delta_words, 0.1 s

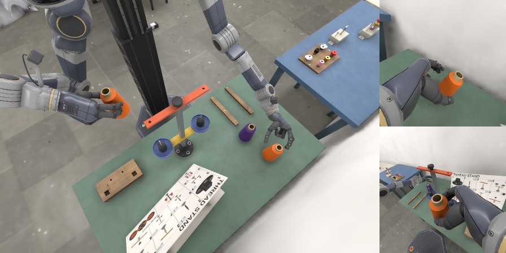R -250 497 303, 44 71 55, 78 0 -62, 47, tips 15 15 124, 24 77 125, 6 77 125, -10 43 56, -22 41 51. L 384 811 269, -27 47 -84, -95 0 31, 80, tips 15 1 124, 23 -94 126, 6 -94 125, -10 -40 66, -21 -39 59. Base. Camera 900, -1 92 40, 100 1 0

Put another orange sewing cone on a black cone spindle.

R right 0 close 15t503540487i498480495m500478493r500499501l500500500 L left 5 down 10 near 17 tipaway 0t500500501i500500500m500500500r500500500l499500500 B500500500
